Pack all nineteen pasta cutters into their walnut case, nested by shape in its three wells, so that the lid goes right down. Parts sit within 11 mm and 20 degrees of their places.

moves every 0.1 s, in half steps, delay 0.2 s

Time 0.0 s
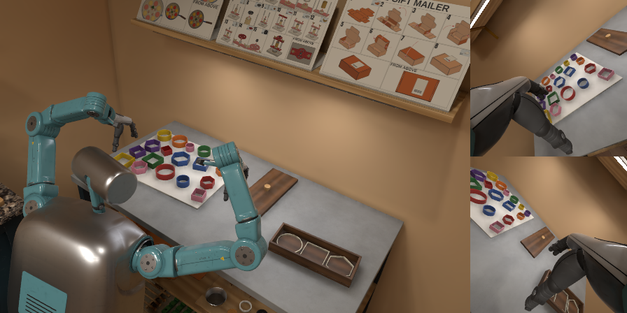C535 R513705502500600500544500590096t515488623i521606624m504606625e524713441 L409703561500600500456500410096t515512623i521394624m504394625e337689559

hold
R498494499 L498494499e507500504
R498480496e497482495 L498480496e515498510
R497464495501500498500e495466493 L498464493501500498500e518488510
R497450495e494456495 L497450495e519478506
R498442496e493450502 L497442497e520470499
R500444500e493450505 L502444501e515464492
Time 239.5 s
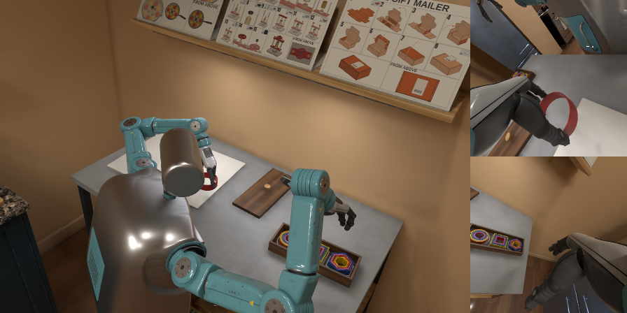C535 R572680431500600500589500545096t515488623i521606624m504606625e541688377 L492749565500600500445499584058t515503625i515404626m506455563e414715602

L595502429498514499500e629494504
L595500429500514497500e624498495
L592502429500514497500e625500482
L592502429500514497500e620498472
L593500430498514499500e619496461
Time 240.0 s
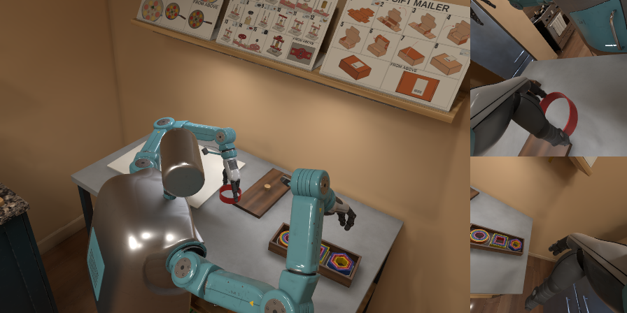C535 R572680431500600500589500545096t515488623i521606624m504606625e541688377 L516749547500600501457499590058t515503625i515404626m506455563e448715603

L593502430500514500500e614496451
L593500430501514498500e610496442
L593500430500514497500e605498432
L593502430500514497500e600498423
L593502430500514497500e591496415
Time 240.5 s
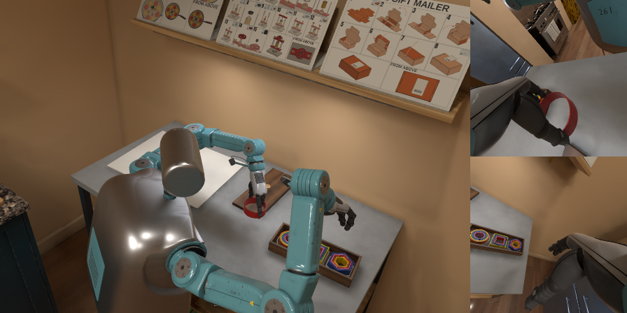C535 R572680431500600500589500545096t515488623i521606624m504606625e541688377 L540749528499600500469499595058t515503625i515404626m506455563e477714589

L593502430500514497500e589494402
L591506433500510497500
L582516439501506498500
L562524456501504498500
L537534476
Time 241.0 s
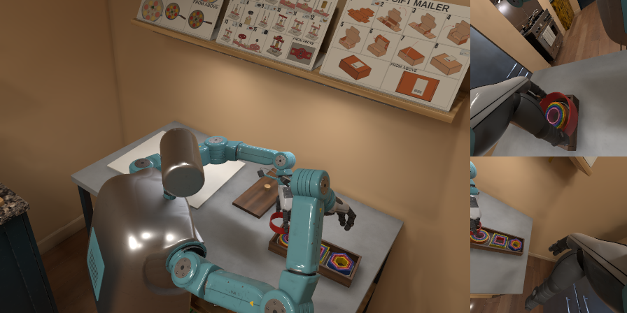C535 R572680431500600500589500545096t515488623i521606624m504606625e541688377 L564751510499600500479499598058t515503625i515404626m506455563e499713564

L517532493500500497500
L507522501
L503512500
hold
hold
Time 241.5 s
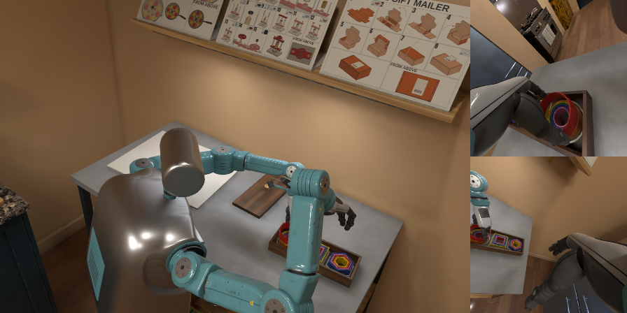C535 R572680431500600500589500545096t515488623i521606624m504606625e541688377 L569757507500600500480500598058t515503625i515404626m506455563e502717557

hold
L500504503
L500508503498500499500
L499512502t499491501i501510501
L500514500
L501520498
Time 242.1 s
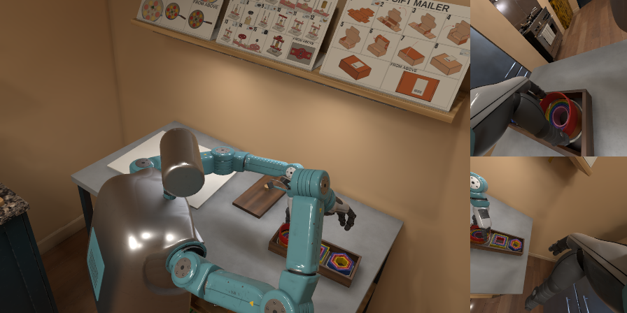C535 R572680431500600500589500545096t515488623i521606624m504606625e541688377 L569758507501600500480500598058t515503625i515404626m506455563e502718558

L501524498
L500528500
L500528500
L500522500e499506502
L500514500e499502502
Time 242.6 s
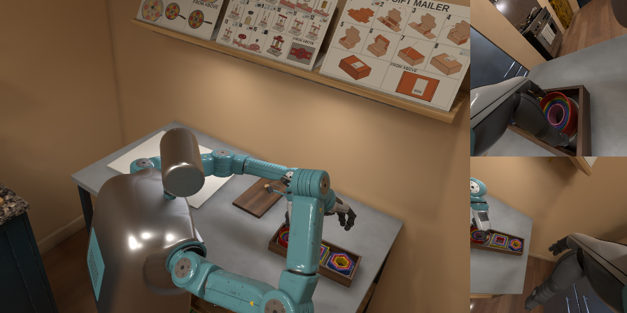C535 R572680431500600500589500545096t515488623i521606624m504606625e541688377 L569764507501600500480500598058t514503625i516405626m506455563e502721558

Le499500502
L500502500t501490501i500508501
hold
hold
hold
L500500500t501496501i500504501
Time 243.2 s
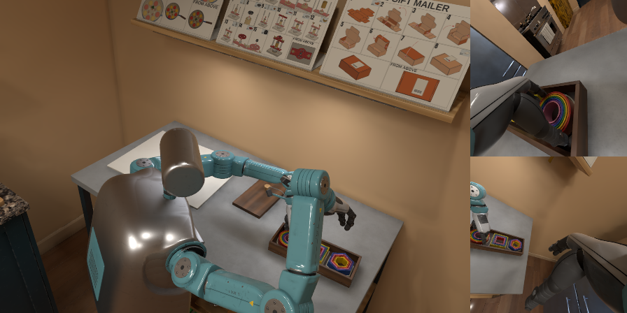C535 R572680431500600500589500545096t515488623i521606624m504606625e541688377 L569767507501600500480500598058t515502625i516404626m506455563e502722558

Lt499500500i500501500
Lt500501500i500499500
Lt500501500i500499500
Lt500502500i500498500
L500496500t500503500i500498500
L500488500t500507499i500494499m500501504
L500478500i500494498m500502507
L500464500m500502508
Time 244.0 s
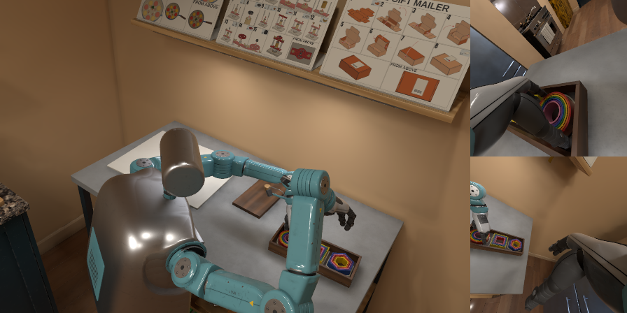C535 R572680431500600500589500545096t515488623i521606624m504606625e541688377 L569766507501600500480500598065t514508624i515399625m506456563e502721558

L500452500m500500506
L500456500t501501500m500499505
L500470500500500503500i500496499
L500486500
hold
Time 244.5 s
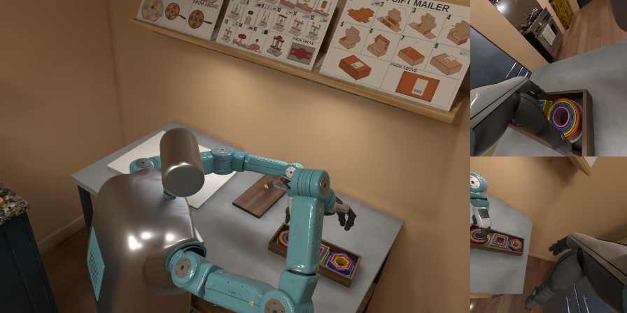C535 R572680431500600500589500545096t515488623i521606624m504606625e541688377 L569756507500600500480500598070t515512623i515398625m506457573e502716558

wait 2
Lm500500501
Li502500500m499499512
Li505500500m498491532
Li507499500m499462547
Li506499500m501440539
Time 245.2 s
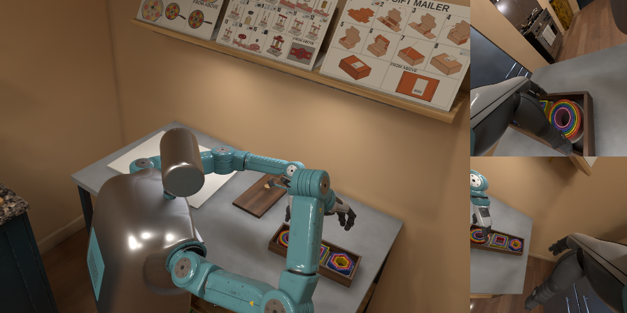C535 R572680431500600500589500545096t515488623i521606624m504606625e541688377 L569756507500600500480500598072t515512623i517395624m506456587e502716557

Lm502446520
Lm502473503
Lm501489499
hold
L499500504t500495501i501510501m500505500
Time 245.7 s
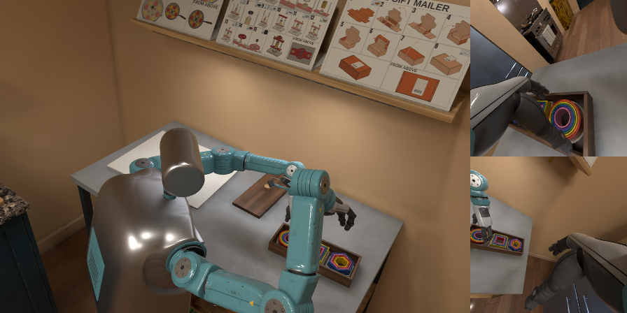C535 R572680431500600500589500545096t515488623i521606624m504606625e541688377 L569756507500600500480500598096t515512623i523394624m507396625e502716557

L497500516500498500500t500490501i501516501m500512500
L493500529500490500500t500488501i500515501m500512500
L491500540500480500500t500487500i500513500m500512500e478494550
L490498545500472500500t499488500i500513500m500512500
L493498544500466500500t499488500i500512500m500512500
L493500542500462500500t500488500i500505500m500511500
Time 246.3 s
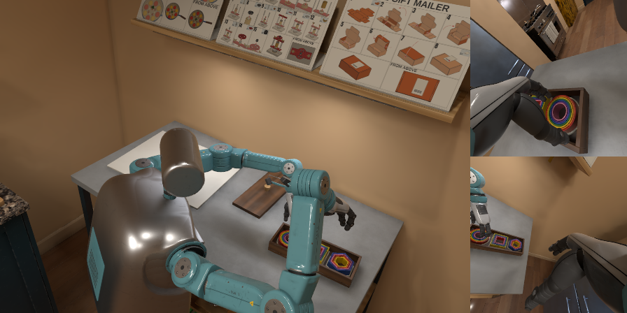C535 R572680431500600500589500545096t515488623i521606624m504606625e541689377 L567756513500600500470500596071t516497624i524413625m507410625e498715566

L491500540500460500500t500496500i500503500m500505500
L493498539500458500500t500497500m500504500
L493498539500458500500t500501500i500501500m500501500
L493500539500460500500t500496500i500502500m500503500
L491500537500460500500t500499500i500501500m500501500e469480532
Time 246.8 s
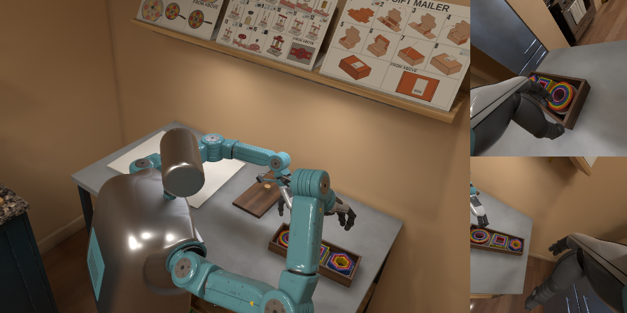C535 R572680431500600500589500545096t515488623i521606624m504606625e541688377 L565755524500600500439500579050t515487624i524422625m506422625e489713579

L493498539500460500500t500498500m500501500e469476529
L491498540500460500500t500499500m500499500
L491500540500460500500
L493500539500458500500
L493500539500458500500
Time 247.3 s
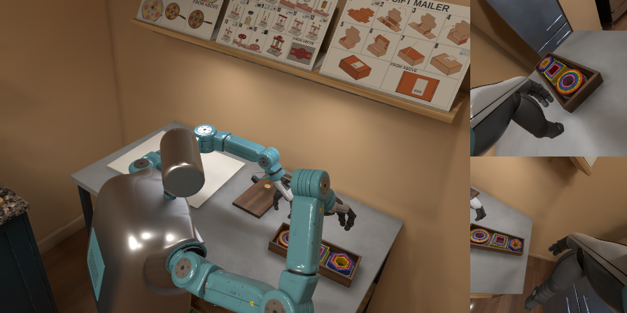C535 R572680431500600500589500545096t515488623i521606624m504606625e541689377 L563755534500600500415500552047t515485624i524423625m506423625e481709586

L493500539500460500500
L493500539500460500500
L491500537500460500500e484484510
L491498537500458500500
L493498539500458500500
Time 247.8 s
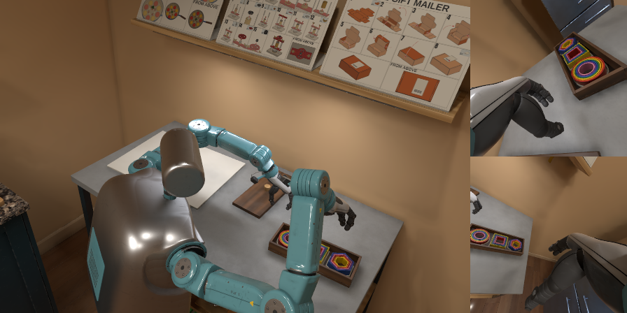C535 R572680431500600500589500545096t515488623i521606624m504606625e541689377 L561755544500600500402500518047t515484624i524423625m506422625e476705590

L493500539500460500500
L493500539500460500500
L493500539502460501500
L493500539502460501500
L493500539500458500500e500488497
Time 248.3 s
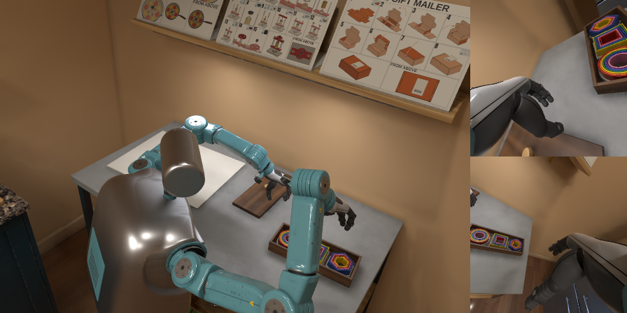C535 R572680431500600500589500545096t515488623i521606624m504606625e541689377 L559755554500600500402500481047t515484624i524423625m506422625e474704591

L493500539500458500500
L491498537500460500500
L491500537500460500500
L491500540502460501500
L493500539502460501500
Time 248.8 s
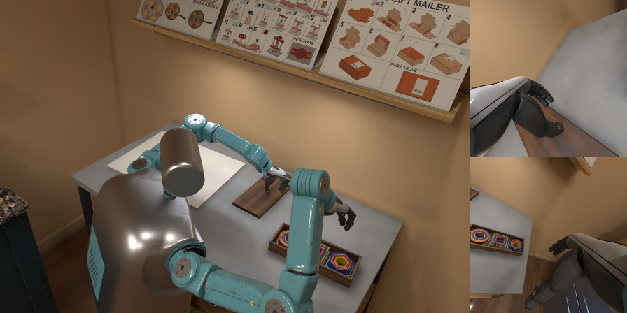C535 R572680431500600500589500545096t515488623i521606624m504606625e541688377 L557755565500600499416500446047t515484624i524423625m506422625e473702591

L493498539500460500500
L493500539500460500500
L491500540502460501500e511492491
L491500540502458501500
L493506542500462500500
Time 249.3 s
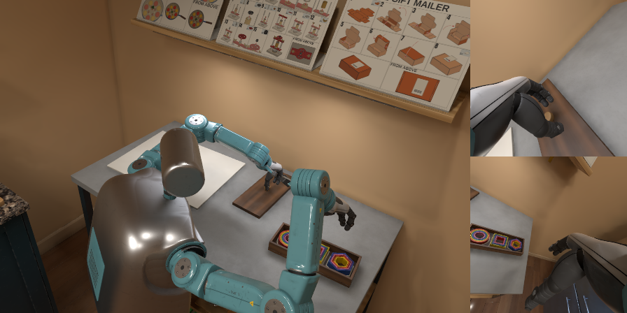C535 R572680431500600500589500545096t515488623i521606624m504606625e541689377 L555755575500600499440499420047t515484624i524423625m506422625e475701590

L490520545500470500500
L491530537502480501500
L494530522
L499520507501498498500
L500510503
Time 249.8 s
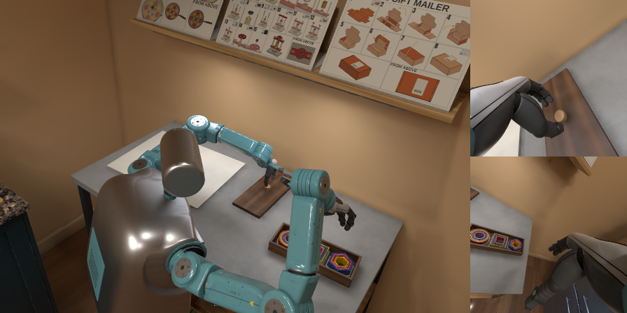C535 R572680431500600500589500545096t515488623i521606624m504606625e541689377 L552759585499600500464499407047t515484624i524423625m506422625e476704590

L500502500500500500500
hold
hold
L501518498t500497500i500502500m500503500
L501534498t500491500i500508500m500508500
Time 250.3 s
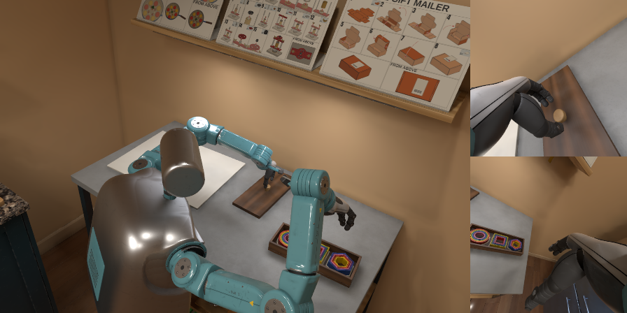C535 R572680431500600500589500545096t515488623i521606624m504606625e541688377 L552761586500600500464500407047t515484624i524423625m506422625e476705590

L500540500t500488500i500512500m500512500
L500534500t500488500i500512500m500512500e503510500
L500520500t500489500i500510500m500510500
Lt500497499i500500499m500501499
L500500500t501493497i499501499m500501498
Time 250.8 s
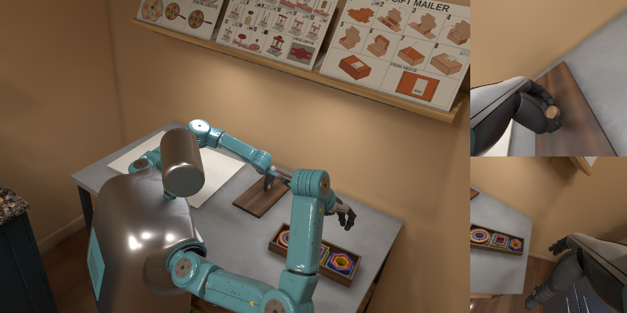C535 R572680431500600500589500545096t515488623i521606624m504606625e541689377 L552769585500600500464500407024t515473625i524435625m506435626e477708590

Lt502487495i499503498m500504497
Li499505498
Lt501488497i499508498m499507498
hold
hold
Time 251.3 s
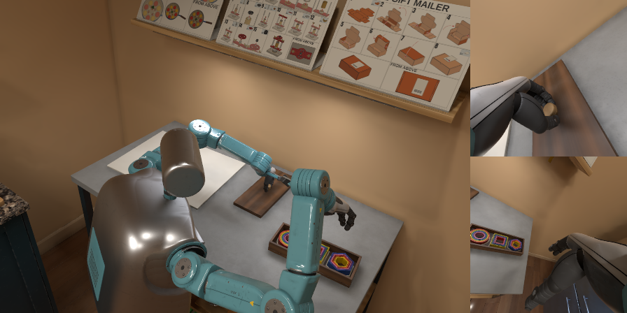C535 R572680431500600500589500545096t515488623i521606624m504606625e541689377 L553769585500600500464500407019t516469623i524435625m507435624e477708590

Lm500506498
Lt500488497i499508498
hold
L500496500
hold
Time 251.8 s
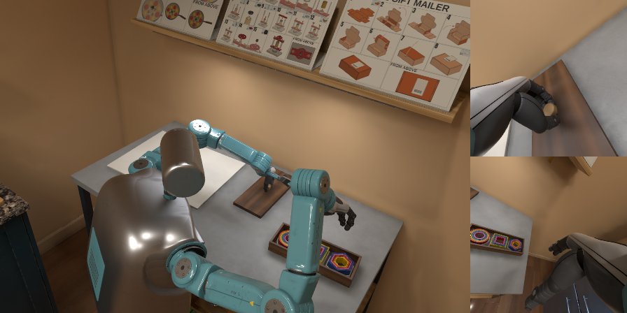C535 R572680431500600500589500545096t515488623i521606624m504606625e541689377 L553769585500600500464500407018t515470624i524436625m506437625e477708590

hold
hold
L500492500
L500482500
L500464500
L498444499
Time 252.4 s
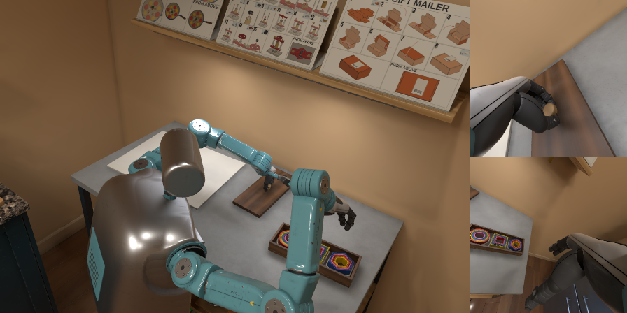C535 R572680431500600500589500545096t515488623i521606624m504606625e541689377 L553767585500600500464500407018t515470624i524436625m506437625e476707590

L500426497500506500500
L504420490500514500500
L511436472500522500500e494466495
L518460455500526500500e504476490
L523482443500528500500e516488485
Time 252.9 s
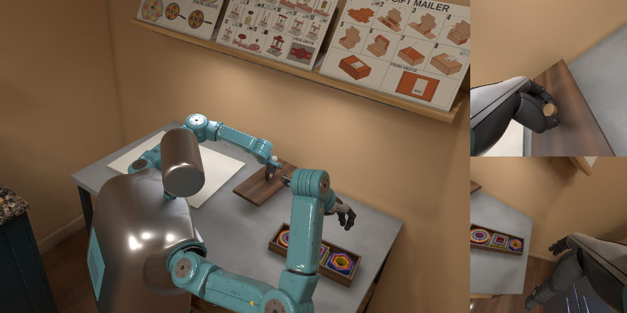C535 R572679431500600500589500545096t515488623i521606624m504606625e541688377 L553751583500600500456500410018t515470624i524437625m506437625e475700589

L523496440500528500500e518498486
L524500439500530500500e518500486
L524500439498530499500e519498485
L524500439498528499500
L523500440500528500500
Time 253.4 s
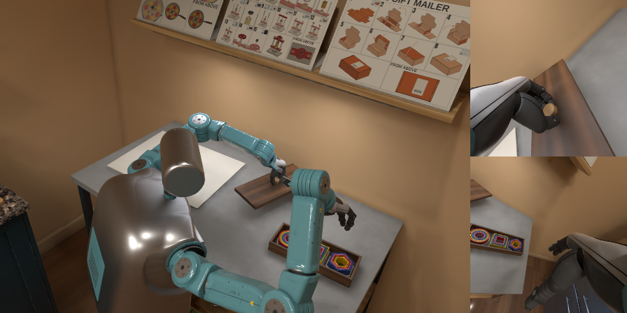C535 R572680431500600500589500545096t515488623i521606624m504606625e541689377 L560749568500600500434500425018t515470624i524437625m506437625e479698586

L524500439500528500500
L524500439497528500500
L524500439497530500500
L525498442500530500500
L525500442500528500500e521498476
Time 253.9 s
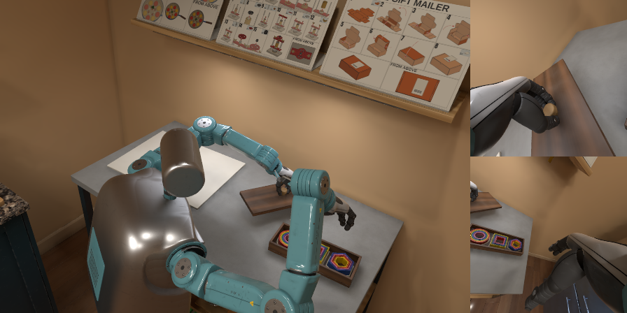C535 R572680431500600500589500545096t515488623i521606624m504606625e541689377 L566749552499600499417499444018t515470624i524437625m506437625e485700581

L524500439498528499500e522500474
L524498439498528499500e524504473
L523500440500528500500e522502472
L523500440500530500500
L524500439498530499500
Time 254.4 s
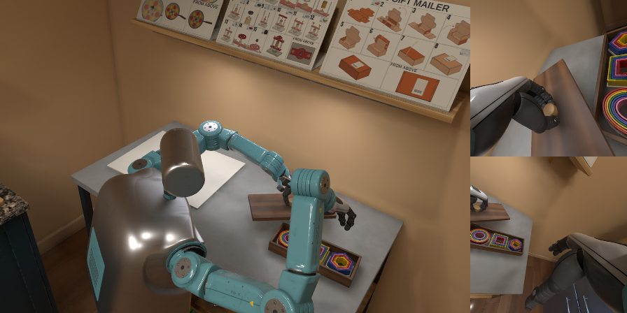C535 R572680431500600500589500545096t515488623i521606624m504606625e541688377 L572749536499600499406499467018t515470624i524437625m506437625e491700574

L524498439498528499500
L523500440500528500500
L524498439500528500500
L524500439500528500500
L524500439498530499500
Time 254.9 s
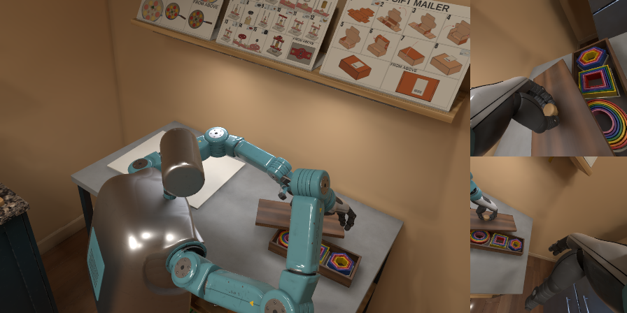C535 R572680431500600500589501545096t515488623i521606624m504606625e541688377 L579750520498600499400498493018t515470624i524437625m506437625e497703565

L523500440498530499500e521508458
L524498439498528499500e522506450
L525500435500526500500t502487497e522510442
L525506435500522500500e520514438
L523512440500516500500e517512438
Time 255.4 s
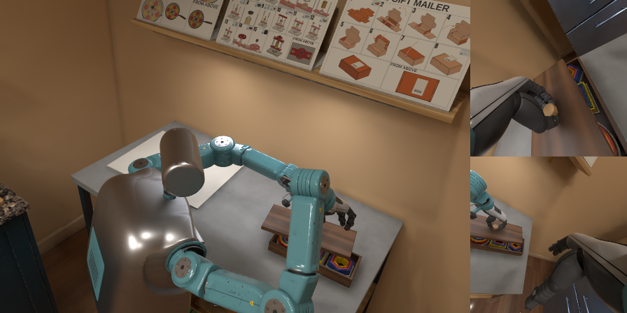C535 R572680431500600500589500545096t515488623i521606624m504606625e541688377 L585750504498600499402498518018t515470624i524437625m506437625e503705552

L517518459
L510524477
L504520493498500499500
L500512497
hold
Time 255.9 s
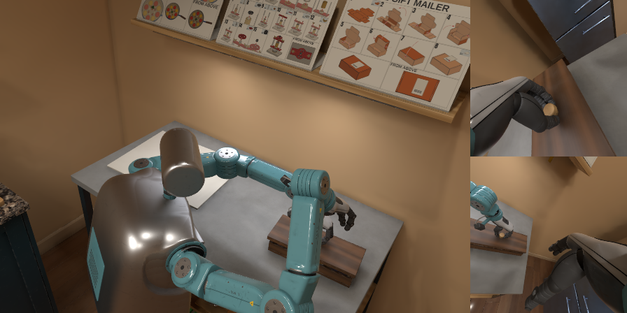C535 R572680431500600500589501545096t515488623i521606624m504606625e541688377 L589755494498600499403498526018t515470624i524436625m506437625e506709542

L500500500
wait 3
L500502500
L500504500
L500506500502502501500
L500506500
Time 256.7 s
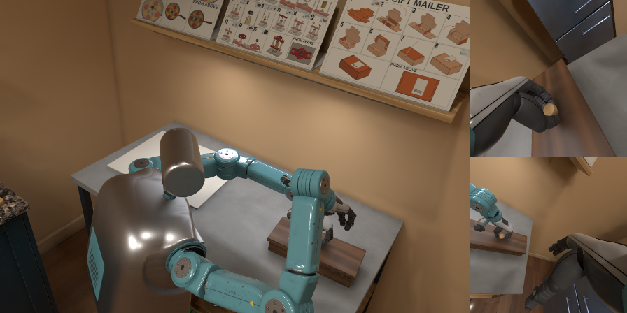C535 R572680431500600500589500545096t515488623i521606624m504606625e541688377 L589756495498600498403499526018t515470624i524436625m506437625e506710542

L500506500
L500506500
L500508500
L500510500
L500512500
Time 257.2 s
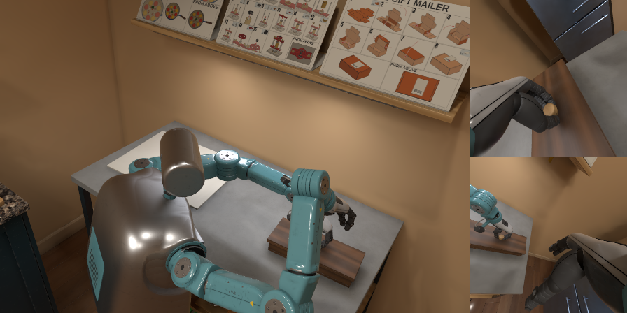C535 R572680431500600500589500545096t515488623i521606624m504606625e541688377 L589758495497600499404498526018t515470624i524436625m506437625e506711542

L500510500
L500506500
hold
hold
L500502500t501494498i499504499m500503499
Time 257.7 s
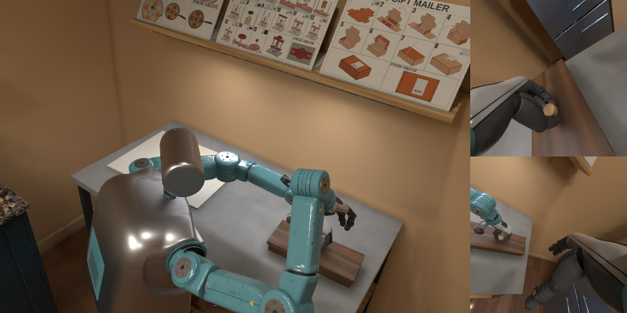C535 R572680431500600500589500545096t515488623i521606624m504606625e541688377 L589760495498600499404498527019t515471624i524436625m506437625e507712542

Lt500501500i500501500m500501500
Li500499500m500499500
Lt500501500i500498500m500498500
Lt500502500i500497500m500497500
L500498500t500503500i500496500m500496500
L500488500t500510500i500489500m500490500
L500474500t500515500i500482500m500483500
L497450500t500518500i500481500m500482500
L493428499501500498500t500518500i500482500m500482500
L477416496t500518500i500484500m500483500
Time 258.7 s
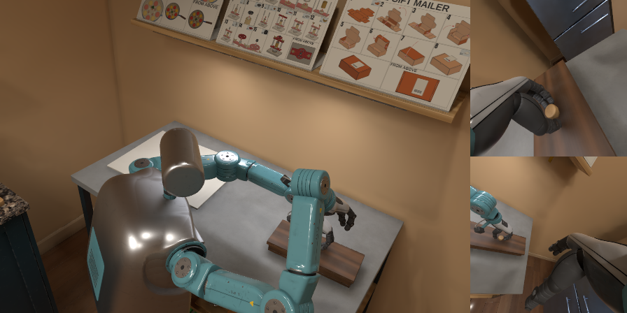C535 R572680431500600500589500545096t515488623i521606624m504606625e541688377 L589757495498600499404498527045t515482624i524422625m506423625e506710542

L461416493501500498500t501516500i500485500m500483500e483444528
L445430489500500497500t501514499i500489500m500484500
L441446488501500498500t500511498
L451464489i500497500
L468478494i500497499
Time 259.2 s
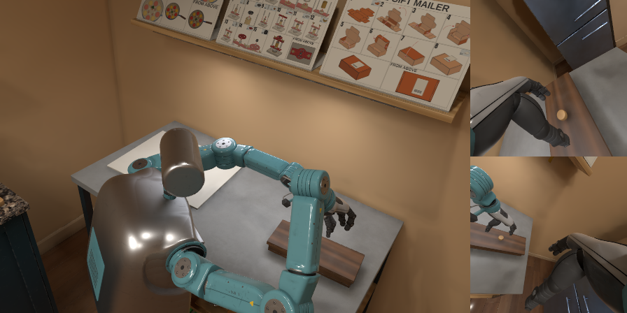C535 R572680431500600500589500545096t515488623i521606624m504606625e541688377 L580737493500600500404500526095t515507624i524398625m506397625e503697549

L486490498500500500500
hold
hold
hold
hold
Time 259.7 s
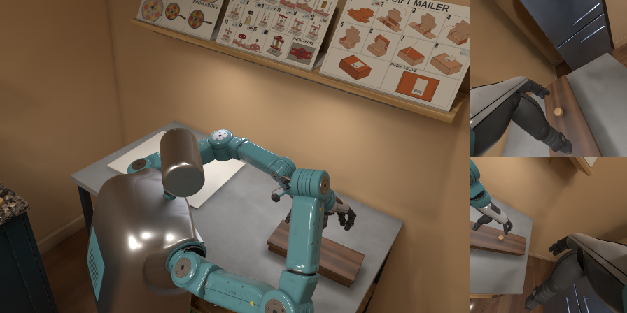C535 R572680431500600500589500545096t515488623i521606624m504606625e541688377 L575733492500600500404500526096t515512623i524398626m506394625e501695551

hold
L500502497
hold
L500502500
hold
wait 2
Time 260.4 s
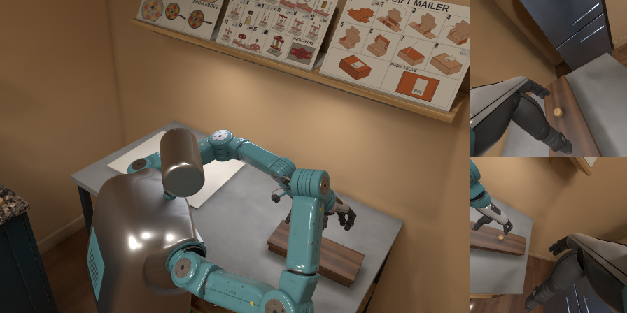C535 R572680431500600500589500545096t515488623i521606624m504606625e541688377 L575733492500600500404500526096t515512623i524398626m506394625e502695551

hold
hold
hold
hold
hold
